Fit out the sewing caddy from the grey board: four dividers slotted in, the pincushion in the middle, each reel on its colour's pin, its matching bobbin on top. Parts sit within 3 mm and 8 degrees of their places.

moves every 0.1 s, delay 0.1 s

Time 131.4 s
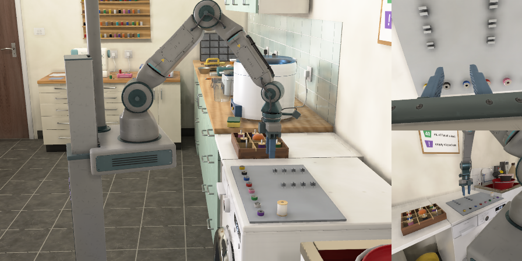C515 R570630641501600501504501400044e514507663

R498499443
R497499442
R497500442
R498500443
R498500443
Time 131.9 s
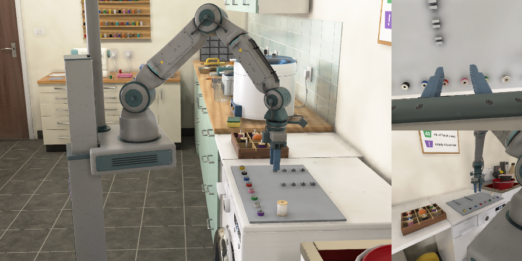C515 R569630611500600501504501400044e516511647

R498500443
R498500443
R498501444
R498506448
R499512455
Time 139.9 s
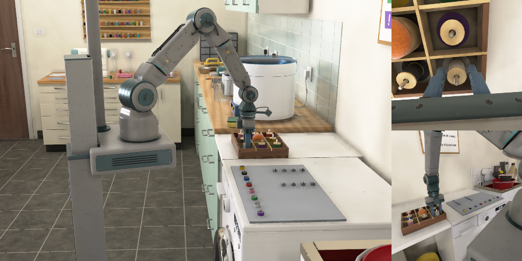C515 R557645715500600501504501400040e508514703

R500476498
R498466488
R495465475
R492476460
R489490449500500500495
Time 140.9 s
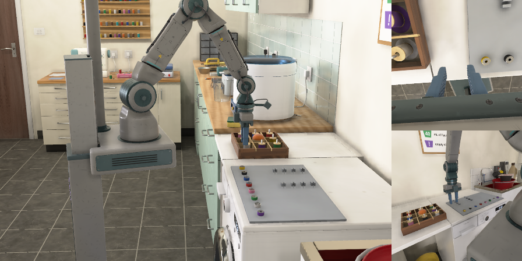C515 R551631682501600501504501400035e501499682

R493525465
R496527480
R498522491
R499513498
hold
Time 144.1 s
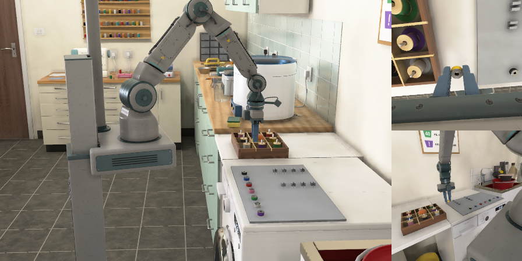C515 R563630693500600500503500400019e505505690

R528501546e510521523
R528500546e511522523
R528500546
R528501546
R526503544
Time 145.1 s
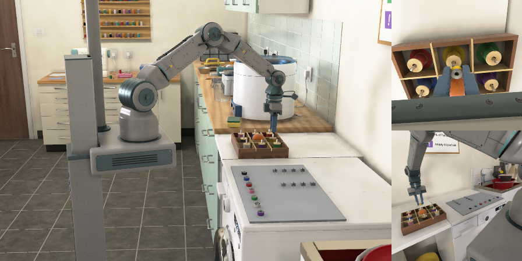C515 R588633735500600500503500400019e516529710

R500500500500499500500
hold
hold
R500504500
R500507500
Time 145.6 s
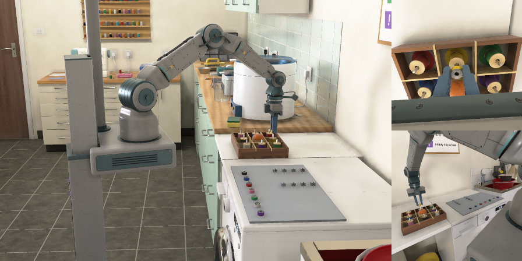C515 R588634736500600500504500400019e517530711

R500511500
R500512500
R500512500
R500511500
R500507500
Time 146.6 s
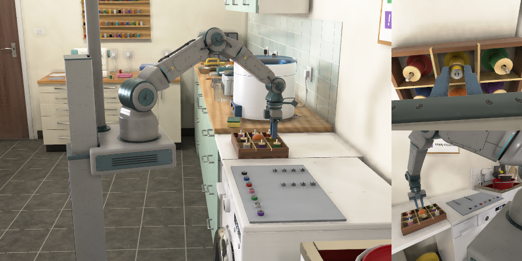C515 R588640736500600500504500400029e518533711

hold
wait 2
R500489499
R499479496
R492475483
R484479468
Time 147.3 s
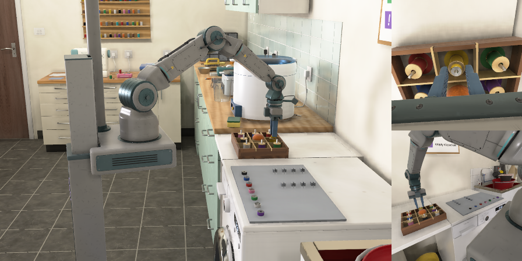C515 R588636735500600500504500400029e517531711

R479487455
R476495450500500500506
R475500449
R475500449
R475499449
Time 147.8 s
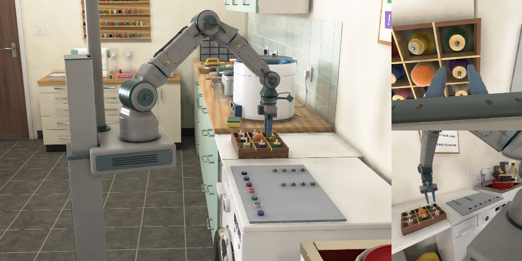C515 R578631714501600500504500400035e511515700

R475499449500501501500
R475500449
R475500449
R475500449e492486476
R475499449e492487476
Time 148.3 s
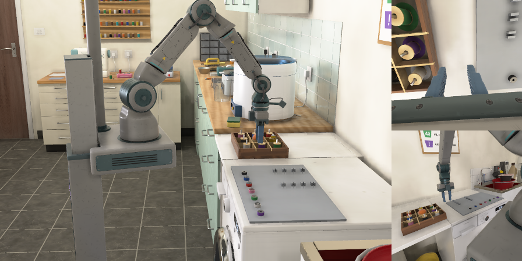C515 R565631687500600500503500400035e507505686

R475500449e492488474
R475500449e493490472
R475502450e495492473
R477505454
R485518469
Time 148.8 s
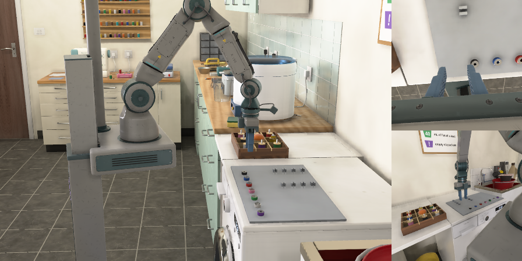C515 R552631661500600500503500400035e503499672

R493529484
R498530496
R499521499
R500510500
R500504500
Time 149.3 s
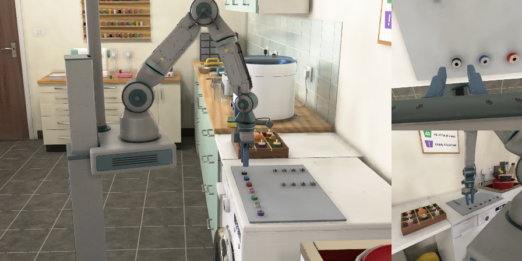C515 R548642652500600500503500400035e511504665

hold
hold
R500508500
R500516500
R500519500
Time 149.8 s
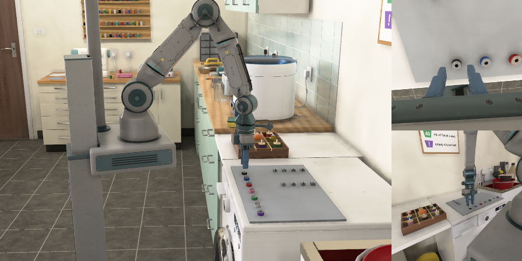C515 R548645652500600500503500400035e514507664

R500515500
R500509500
hold
hold
R500499500500500500465
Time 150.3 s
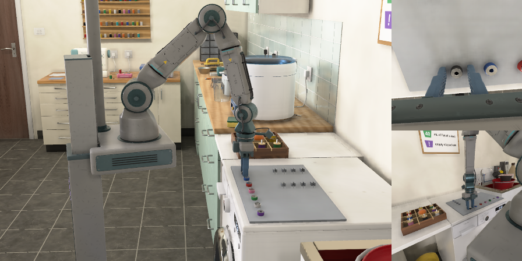C515 R548651652500600500503500400035e517510663

hold
R500500500
hold
hold
hold
hold
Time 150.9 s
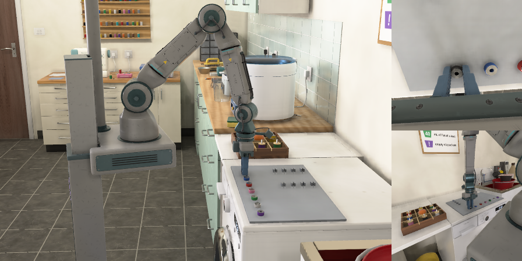C515 R548651652500600500503500400019e517510663

hold
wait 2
R500489500
R500478501
R500464505
R501458511
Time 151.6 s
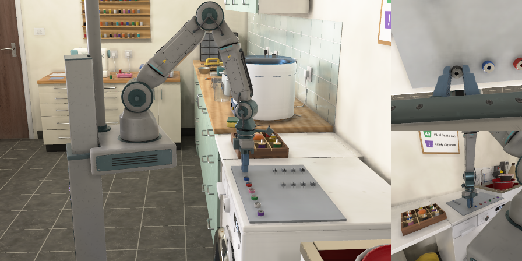C515 R548646652500600500503500400019e514507664

R503462525
R504472538500500500500
R505485548
R505494553
R505499555
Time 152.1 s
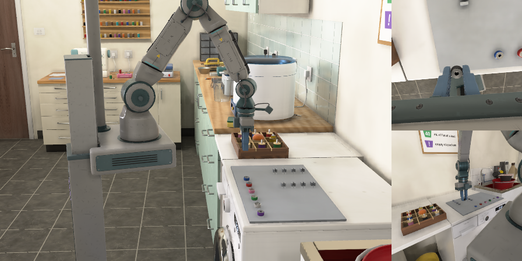C515 R550630667500600500503500400019e501498675

R506500555
R506500555
R506500555
R505500555
R505501555
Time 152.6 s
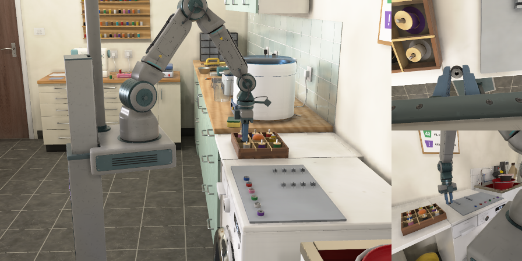C515 R552630698500600500503500400019e499501693

R506501555e496512531
R506501555
R505502553
R505504547
R504507535
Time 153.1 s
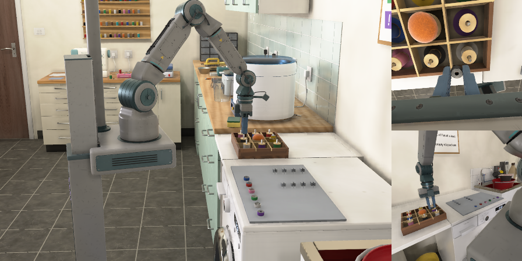C515 R555630724500600500503500400019e498507706

R503508523
R501506511
hold
hold
R500500499500499500500
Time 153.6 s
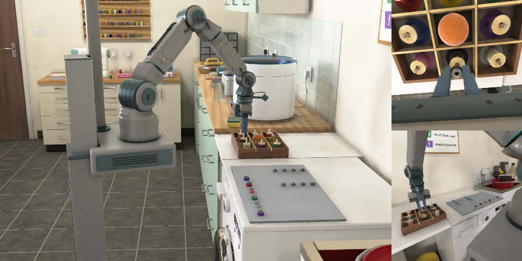C515 R556633735500600500503500400019e498512711

hold
hold
R500503500
R500507500
R500511499
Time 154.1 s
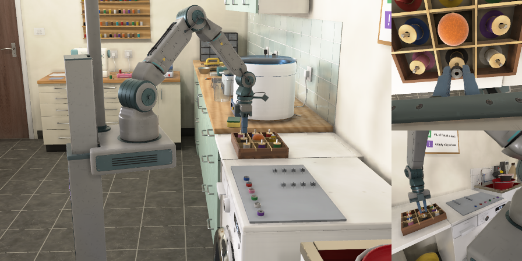C515 R556634735500600500504500400019e499512711

R500512499
R500512499
R500511500
R500507500
hold
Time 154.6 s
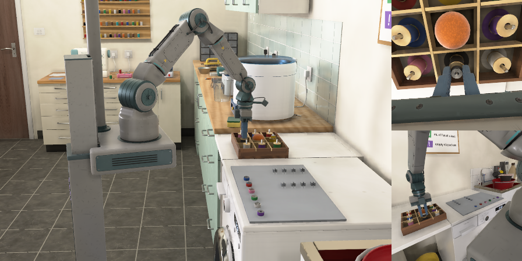C515 R556640735500600500504500400019e501515713

hold
R500502500500500500510
hold
hold
hold
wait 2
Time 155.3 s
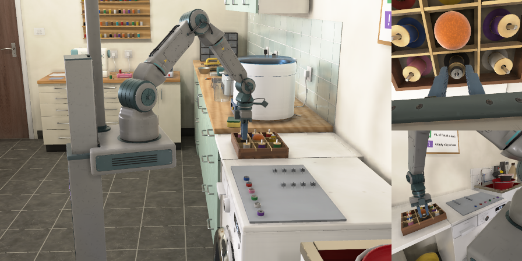C515 R556640735500600500504500400029e502515713

hold
hold
R500490500
R500480497
R499475485
R498478470
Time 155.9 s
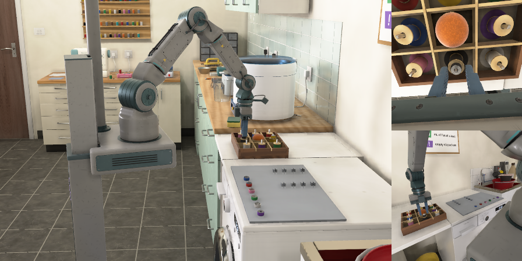C515 R556635734500600500504500400029e500513712

R497487457
R496495449500500500506
R495499446
R495500445
R495500445
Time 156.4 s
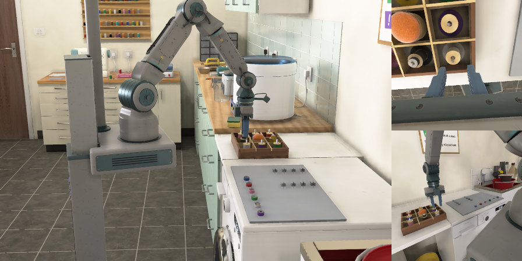C515 R554631710500600500504500400035e499504699

R496500446
R496500446
R496500446
R495500445
R495499445500501500500
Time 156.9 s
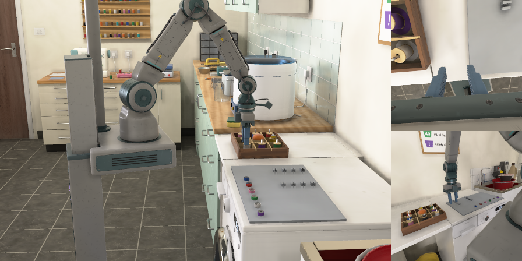C515 R552631682500600500504500400035e501500684

R495499446
R496500446
R496500446e504500476
R496500446e504501476
R496503449
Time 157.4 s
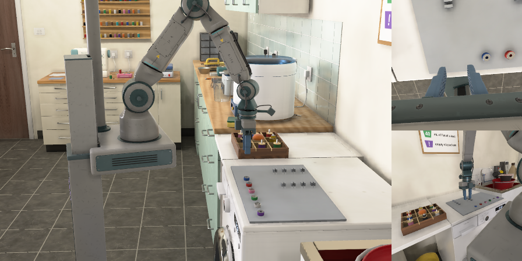C515 R550630651500600501503501400035e503498667

R496507454
R498518471
R499528489
R500528500
R500521500
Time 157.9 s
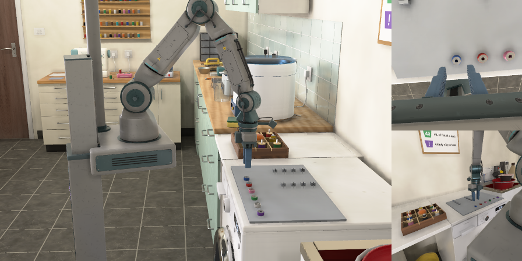C515 R549639638500600501503501400035e508502658

R500510500
hold
hold
hold
R500509500
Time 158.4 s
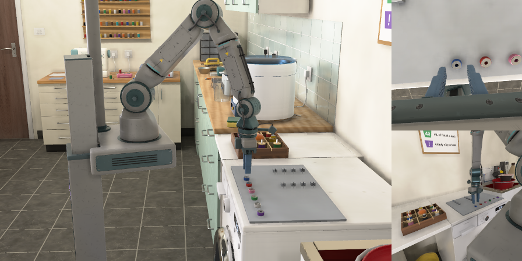C515 R549643638501600501503500400035e512506656

R500517500
R500520500
R500515500
R500509499
R500503500
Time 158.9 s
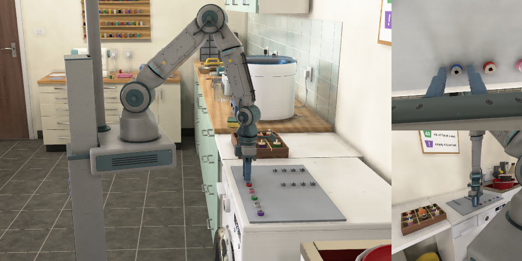C515 R549650638501600501503501400035e516510654

hold
R500500500500500500465
R500500500
hold
hold
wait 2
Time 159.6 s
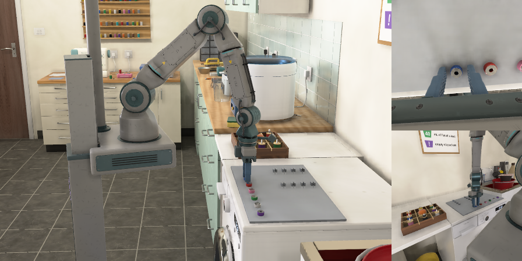C515 R549651638501600501503501400035e517511654

hold
hold
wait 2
R500489500
R500477501
R501463505
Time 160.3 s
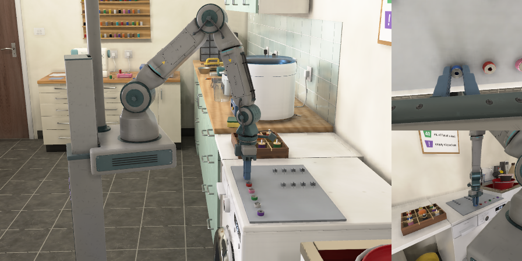C515 R549646638501600501503501400019e514508655

R502458511
R505462525
R507472539
R509485549
R511494553
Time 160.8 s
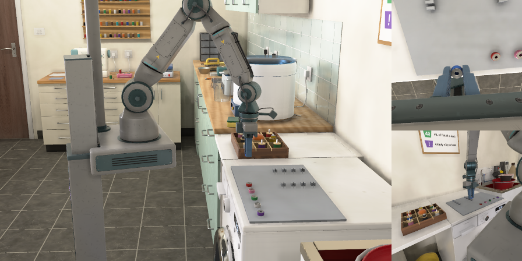C515 R551630650501600500503500400019e504499665

R511500555
R511501555
R511501555
R511500555
R511500555
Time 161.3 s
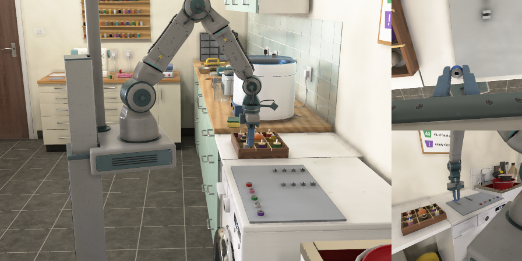C515 R556630678500600500503500400019e503500680

R511500555
R511500555
R511500555
R511500555e499514531
R511500555
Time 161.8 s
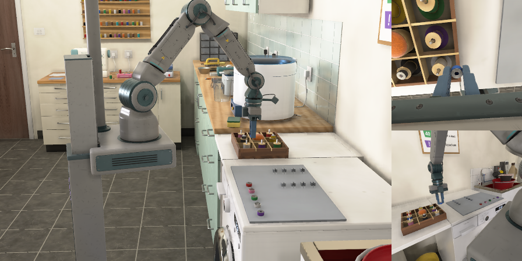C515 R562630707500600500503500400019e503505695

R511500555
R511500555
R511501555
R511501555
R511502552
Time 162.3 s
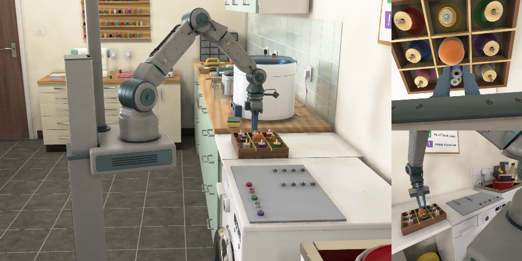C515 R567630736500600500503500400019e503514710

R510504548500499500500
R507507536
R504509524
R502506510
R501502503
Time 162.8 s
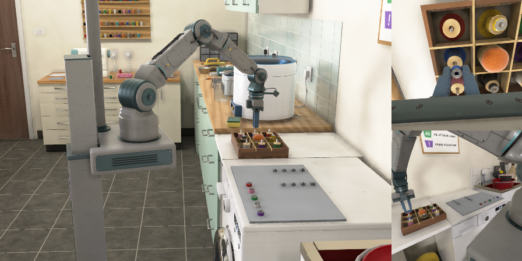C515 R571633755499600500504500400019e506526720

hold
hold
R500504500
R500508500
R500511499
R500512499
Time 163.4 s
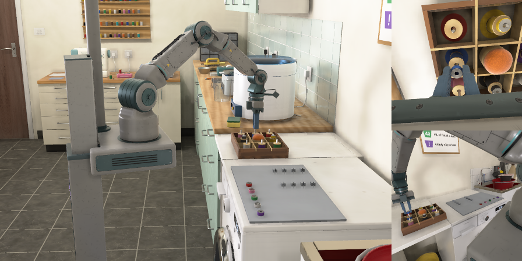C515 R571635755500600500504500400019e506527721

R500512500
R500511500
hold
R500502499
hold
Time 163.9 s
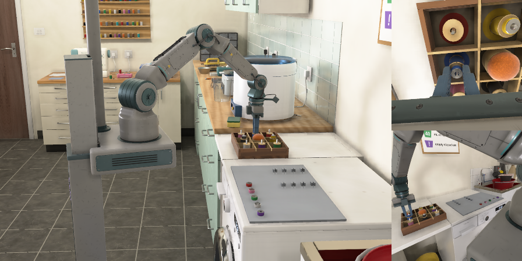C515 R571640755500600500504500400019e508530722

hold
R500502500500500500510
hold
hold
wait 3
R500488499
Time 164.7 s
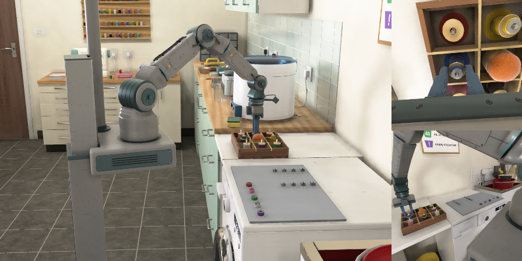C515 R571641755500600500504500400029e508530722

R500477495
R497474479
R493481461
R491489448
R490495444500501500506
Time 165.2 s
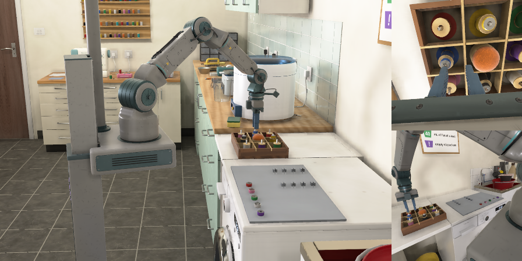C515 R570632747500600500504500400029e505521716

R490499442
R490500442e498481476
R490500442
R490499443
R490499442
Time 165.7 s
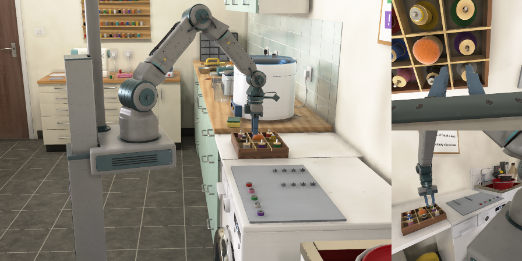C515 R565631718500600501503501400029e504510703

R490500442
R490500443
R490500443
R489500442
R490500442
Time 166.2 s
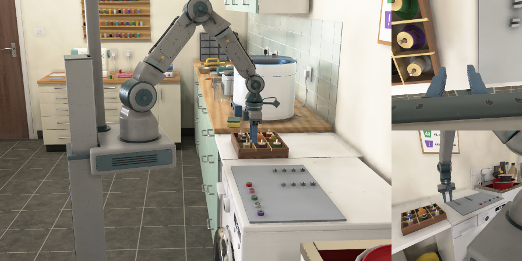C515 R560631688500600501503501400035e504503687

R490500443
R490499443
R490499443
R490500443
R490500443
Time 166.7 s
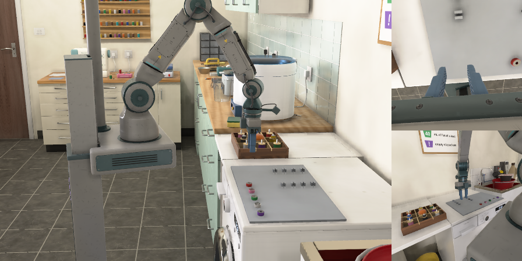C515 R555630658500600501503501400035e505500670

R490500442
R490500443
R491504447
R494517463
R497529480
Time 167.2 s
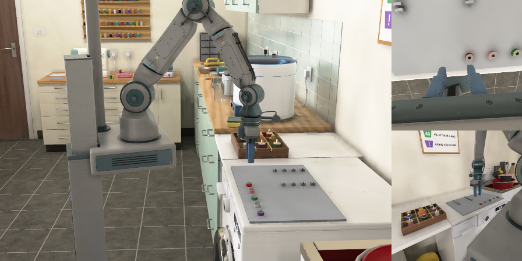C515 R550631629500600501503501400035e505500654

R499530494
R500522499
R500512500
hold
R500500500
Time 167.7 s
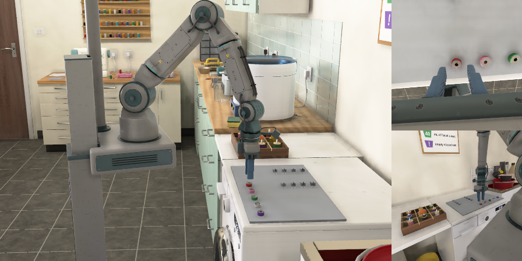C515 R549643623500600500503500400035e512507647

hold
hold
hold
R500509500
R500517500
